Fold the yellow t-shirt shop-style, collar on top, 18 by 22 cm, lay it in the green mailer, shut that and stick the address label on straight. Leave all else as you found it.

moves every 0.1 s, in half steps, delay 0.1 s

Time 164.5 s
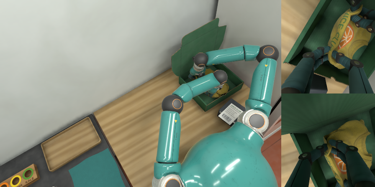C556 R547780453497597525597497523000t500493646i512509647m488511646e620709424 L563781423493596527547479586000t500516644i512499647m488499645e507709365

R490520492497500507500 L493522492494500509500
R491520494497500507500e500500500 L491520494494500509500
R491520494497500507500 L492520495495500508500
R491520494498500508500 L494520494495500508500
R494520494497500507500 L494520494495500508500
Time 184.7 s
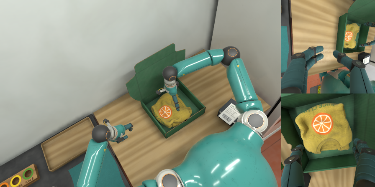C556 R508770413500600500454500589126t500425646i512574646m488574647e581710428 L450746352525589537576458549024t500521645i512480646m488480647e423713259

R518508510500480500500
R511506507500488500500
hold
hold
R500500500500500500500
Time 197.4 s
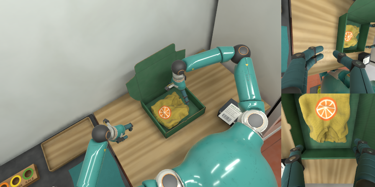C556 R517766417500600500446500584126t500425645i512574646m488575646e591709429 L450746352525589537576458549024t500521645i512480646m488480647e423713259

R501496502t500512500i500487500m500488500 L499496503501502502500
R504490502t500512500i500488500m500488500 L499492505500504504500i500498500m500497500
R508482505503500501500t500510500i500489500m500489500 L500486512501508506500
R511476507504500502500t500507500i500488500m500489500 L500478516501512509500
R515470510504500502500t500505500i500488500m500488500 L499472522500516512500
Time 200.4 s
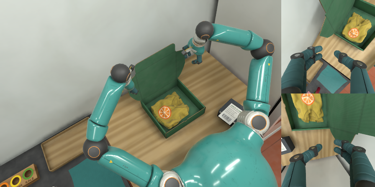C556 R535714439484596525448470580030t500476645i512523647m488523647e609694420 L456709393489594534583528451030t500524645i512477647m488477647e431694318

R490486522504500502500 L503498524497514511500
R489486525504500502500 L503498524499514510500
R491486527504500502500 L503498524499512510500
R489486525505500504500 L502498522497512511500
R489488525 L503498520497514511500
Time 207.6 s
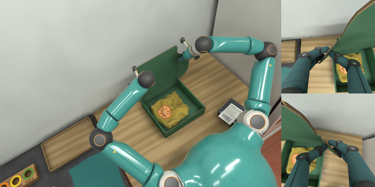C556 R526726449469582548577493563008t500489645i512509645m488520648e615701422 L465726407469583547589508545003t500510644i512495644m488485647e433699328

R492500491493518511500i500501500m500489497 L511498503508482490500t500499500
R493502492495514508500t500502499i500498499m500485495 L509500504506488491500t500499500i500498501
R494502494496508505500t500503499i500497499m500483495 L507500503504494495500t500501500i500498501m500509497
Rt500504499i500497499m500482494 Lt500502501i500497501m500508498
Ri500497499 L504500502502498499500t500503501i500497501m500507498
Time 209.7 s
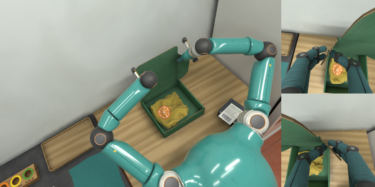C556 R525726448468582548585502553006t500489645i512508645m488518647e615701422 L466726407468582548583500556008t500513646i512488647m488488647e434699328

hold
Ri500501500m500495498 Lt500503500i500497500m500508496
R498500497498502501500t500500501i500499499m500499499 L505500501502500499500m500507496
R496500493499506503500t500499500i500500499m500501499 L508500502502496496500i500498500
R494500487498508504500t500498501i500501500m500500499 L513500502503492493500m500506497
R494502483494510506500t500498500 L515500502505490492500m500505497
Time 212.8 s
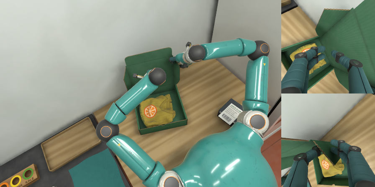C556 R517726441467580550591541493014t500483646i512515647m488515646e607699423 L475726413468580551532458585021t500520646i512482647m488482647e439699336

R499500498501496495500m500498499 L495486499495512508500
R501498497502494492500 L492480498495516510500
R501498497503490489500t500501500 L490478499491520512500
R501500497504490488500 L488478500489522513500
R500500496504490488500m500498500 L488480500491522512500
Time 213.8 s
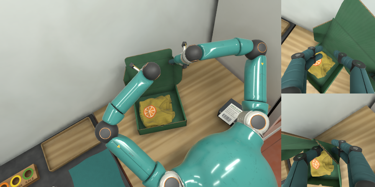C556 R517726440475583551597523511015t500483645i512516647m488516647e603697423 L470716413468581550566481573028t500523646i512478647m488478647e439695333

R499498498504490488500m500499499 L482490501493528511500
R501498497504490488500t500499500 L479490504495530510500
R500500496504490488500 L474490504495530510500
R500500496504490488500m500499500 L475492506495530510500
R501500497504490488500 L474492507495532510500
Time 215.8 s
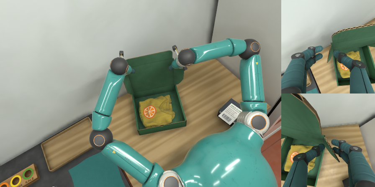C556 R518726438489583555591486540017t500483645i512516647m488517646e595694422 L449713422488583555598518494028t500523646i512478647m488478647e433701329

R500500500501498497500 L496502505499506503500
hold
hold
hold
R502500499500498500500 L499502498
R502500499501496497500 L500506496
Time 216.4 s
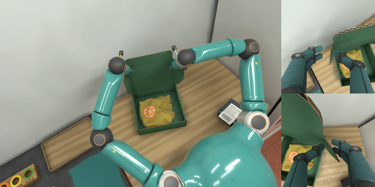C556 R518726438489583555590485541017t500483645i512516647m488517646e595694422 L449714423489583555598519490028t500523646i512478647m488478647e433701329

R503500498501492495500 L502510492503502501500
R505500497502488492500 L503514489503504501500
R508500498503484489500e507494496 L502518487
R508500498504484488500 L503520489501504502500
R508500498504482488500 L503522493
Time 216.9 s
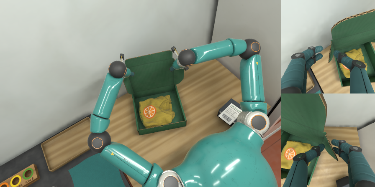C556 R519726437489583555584477550017t500483645i512516647m488517646e596693421 L449717421490582556597520489028t500523646i512478647m488478647e429704325

R508500498504482488500 L499524498
R508502498504482488500 L500524500
R508502498503482486500 L500524500502500499500
R508500498503484489500 L500524500
R506500499502488492500 L499520498
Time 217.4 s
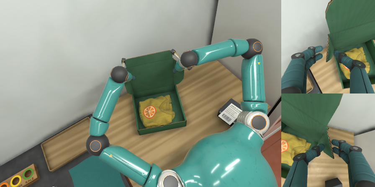C556 R521726436490582556571466562017t500483645i512516647m488517646e598693421 L449724420490582557597520488028t500523646i512478647m488478647e427707324

R506500499502490492500 L500514500
L500508500
L500504500
R500500500500500500500
hold
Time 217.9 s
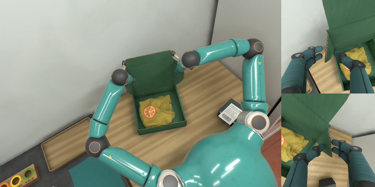C556 R522726436490582557566463565017t500483645i512516647m488517646e598693421 L449726420490581557597520488028t500523646i512478647m488478647e426708323

hold
Rt500505500i500494500m500495500 Lt500495500i500505500m500506500
hold
Rt500505500i500494499m500495500 Lt500495500i500505500m500506500
Rt500505500i500494499m500495500 Lt500495500i500505500m500506500
Rt500505500i500494500m500495500 Lt500495500i500505500m500506500
Rt500505500m500495500 Lt500495500i500505500m500506500
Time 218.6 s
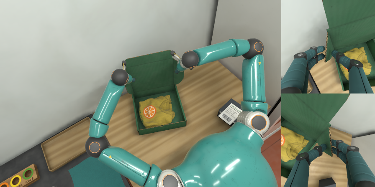C556 R522726436490582557566463565003t500489646i512509647m488510647e598693421 L449726420490582557597520488014t500516646i512485647m488486647e426708323

Rt500500499i500501500m500495500 Lt500495500i500506500m500506500
Rt500508496i500493496m500494497 Lt500495500i500506500m500506500
Rt500517491i500486493m500488494 Lt500495500i500506500m500504500
Rt500523487i500482491m500484491 Lt500495500i500506500m500500499
Lt500492496i500506497m500508496
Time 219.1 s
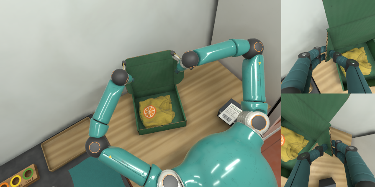C556 R522726436490582557566463566000t500492644i512507646m488507646e598693421 L449726420490581557597520488000t500509646i512492648m488491647e426708323

Rm500484492 Lt500485491i500513493m500515493
Rt500520489 Lt500478486i500518489m500520490
Lt500479488i500517491m500518491
L500500500m500518491
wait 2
R497500499 L501500497499496498500
R496500500499504503500 L501498495499492498500
R492500502500506507500 L504498491501488497500
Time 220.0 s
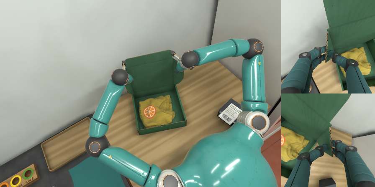C556 R522726436490582557567463565000t500492644i512507646m488507646e598693422 L449726419489582556598519490000t500507645i512493646m488493646e427708323

R489500502497508511500 L504500488501484495500
R488500500497510514500 L505500485502480492500
R487500501497510514500 L507500484502478492500
R485500502498510513500 L507498484502478492500
R485498502497510514500 L506498487502480492500
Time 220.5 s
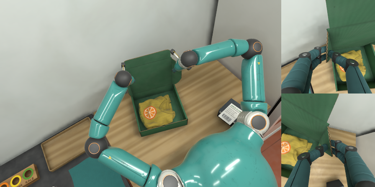C556 R518726437486582556576473560000t500492644i512506646m488507646e597694422 L450726416484582555599513509000t500507645i512493646m488494646e426707322

R485498502497508514500 L506498487502480492500
R485500502497508514500 L508500486502480492500
R484500500497508514500 L509500488503480493500
R484500500496508512500 L507500489503480493500
R484500500496508512500 L509500488502480492500
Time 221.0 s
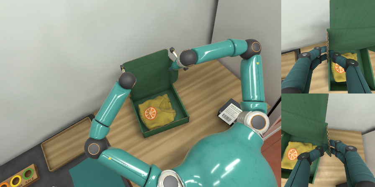C556 R514726437480582554583484554000t500492644i512506646m488507646e596695423 L452726412479582554596506528000t500508645i512493646m488494646e426706321

R484500500496510512500 L509500488504478491500i500518491m500516492
R484500500496508512500 L509500488504478491500e502490496
R482500501496508512500 L510500489503480493500
R482498501496508512500 L510500489503480493500
R483500499496508512500 L511500491503480493500
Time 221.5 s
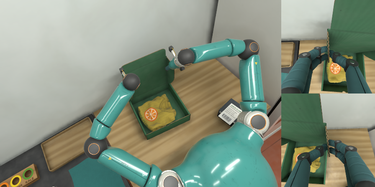C556 R510726438476582552588495548000t500492644i512506646m488507645e595696423 L453726409474582551588498547000t500508645i512493646m488494646e427704321

R483500499494508513500 L509500492505480492500
R481498500494508513500e499498498 L509500492505482492500
R481498500494508513500 L511500491504480491500
R482498497496506512500 L511498491502482492500
R485498498496506509500 L510498494503484493500
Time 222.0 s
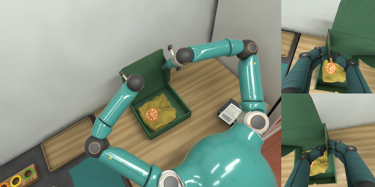C556 R506726438471582549591507541000t500492645i512506646m488506645e593696423 L455726406470582549577491563000t500508645i512493646m488494646e428703322

R487500498495504508500 L509500495504488495500
R490500499497502507500 L506500499502492496500
L504500500
R496498498
hold
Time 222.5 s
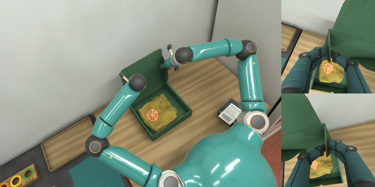C556 R504726438469582548592512538000t500492645i512506646m488506645e593696423 L455726405468582548572488569000t500508645i512493646m488494646e428703322

hold
Lt500478487m500515493
R498500497501500502500 L505500504502500499500
R498498497499502503500 L507500503502498499500
R495498496496506505500 L508500505502496496500
R492498495495510508500 L510500508505492492500
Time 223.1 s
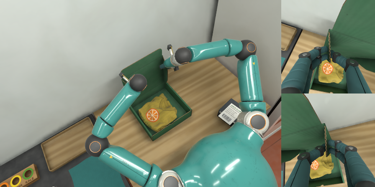C556 R503726438469582548593514535000t500492645i512506646m488506645e592696423 L456726405468582548570486570000t500508645i512493646m488494646e429703323

R490500495495514510500 L511502510507488489500
R487500494494516513500t500521488i500483491m500487494 L512502512507484489500
R487498494493516511500 L512500512507484489500
R488498496493516511500 L511500510507486489500
R490498495495512510500 L510500508506490491500
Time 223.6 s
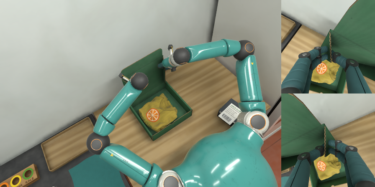C556 R501726437469582548595525519000t500492645i512507646m488506645e590696423 L457726407468582548556476579000t500508645i512493646m488494646e430703325

R492498495497508507500 L509500506505494492500
L508500505502498496500
R495498496 L507500503501500497500
hold
hold
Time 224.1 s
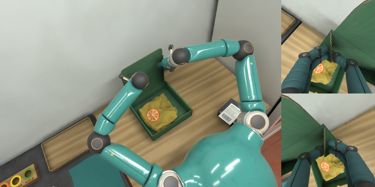C556 R500726437469582549595527515000t500492645i512507645m488506645e589696423 L457726408468582548552473581000t500508645i512493646m488494646e430703325

R497500495500496500500 L505500501500506500500
R499500494502492499500 L505500501499510503500e499496494
R501498495504486495500 L503500498496514505500
R504498495506482491500 L502500496495518508500
R507500496507476489500 L501500495494524509500
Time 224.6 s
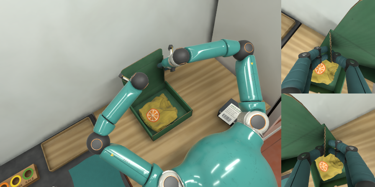C556 R501726437469582549595523522000t500492645i512507645m488506645e590696423 L457726407468582548559477578000t500508645i512493646m488494646e430702324

R508500498508474486500 L499502494491528512500
R508500498508474486500 L499500494491528512500
R509500499509474488500 L497500495491526512500
R507500500509476488500 L497500495493522511500t500477486m500514494
R507500500507480489500i500481491m500489495 L497502495493520511500
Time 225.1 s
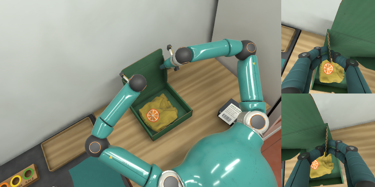C556 R504726438468582548590510543000t500492645i512507646m488505645e593697424 L456726405469582549576490564000t500508645i512492646m488495646e428703321

R505500501505486492500 L498502497495516508500
R503500501504490495500 L499500498496510505500
L500500500
hold
hold
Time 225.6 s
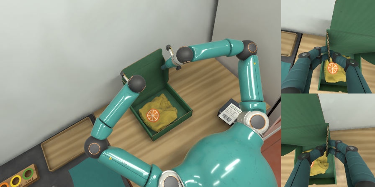C556 R504727438468582548587505549000t500492645i512507646m488506645e594697424 L455726404469582548580495559000t500508645i512492646m488495646e428703321

R504498500502494496500t500511495i500490496m500494498 L500500500498508504500t500488494i500510496m500507497
R507498500506490494500t500499500i500499500m500499500e508496498 L496500498496512505500t500501500i500501500m500501500
R508498502506488494500t500499500i500501500m500501500 L495500496495514508500t500501500i500499500m500499500
R507500503505488492500t500498500i500503500m500503500 L493502497495512508500t500502500i500497500m500497500
Rt500497499i500503499m500504499 L496502498t500503500i500496500m500496500
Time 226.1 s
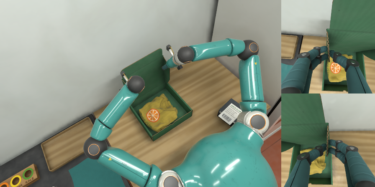C556 R506726439468582548583499556002t500490645i512510647m488508646e595697424 L454726403469582548585501552002t500510645i512490647m488492647e427703320

R503500501t500492500i500508500m500508500 Lt500508500i500492500m500491500
Rt500490500i500512499m500513500 Lt500511500i500490500m500486500
Ri500509500m500513501 Lm500486499
Rt500495500i500505500m500510500 Li500496500m500489499
Rm500506500 Lm500497500
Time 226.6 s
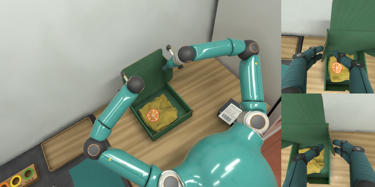C556 R506726439468582548582499557026t500479645i512521646m488524646e596697424 L454727403469582548586501552027t500521645i512480647m488476646e427703319

Rm500501500 Lm500503501
Rm500496500
R498500501 Lm500504500
Rm500495500 L499500503m500504500 B499500500
R496500505m500495500 L496500505m500504499 B497500500
